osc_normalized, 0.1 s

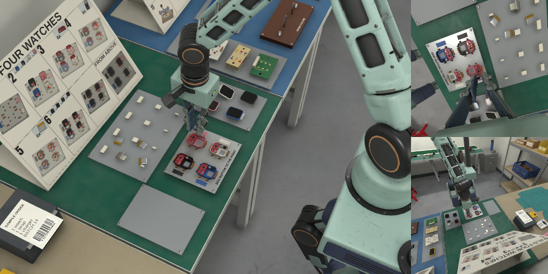R 482 -48 59, 1 0 -100, 100 -5 1, 15. Base. Camera 114 636 1114, 26 -51 -82, -90 -44 0

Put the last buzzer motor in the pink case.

[-0.021, 0.007, -0.024, 0.006, -0.001, 0.014, 0.84, 0.000, 0.000, 0.000]
